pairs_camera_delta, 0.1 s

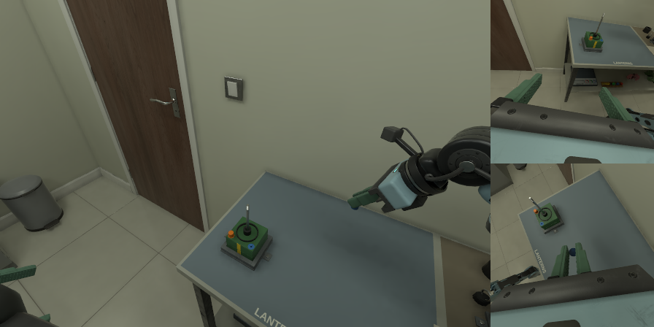R 242 77 488, -38 43 82, 74 -39 55, 14. L -380 236 405, 58 7 81, 71 44 -55, 110. Base. Camera 627, 0 -81 -58

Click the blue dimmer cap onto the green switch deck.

R: position x=+0 y=+0 z=+0 grip=-7 | L: position x=+0 y=+0 z=+0 | base forward=+0 left=+5 turn_left=+0.2
